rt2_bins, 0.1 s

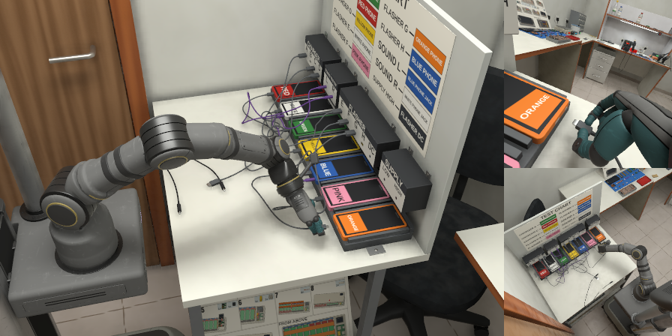R 591 -56 835, 46 -5 -89, -8 -100 2, 2, tips 16 28 90, 16 48 92, 5 38 53. Base. Camera 256 -861 1760, 16 74 -65, 98 -22 -1

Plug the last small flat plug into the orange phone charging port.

0 129 128 127 128 128 128 255 128 128 128 128 128 128 128 128 128 128 128 128
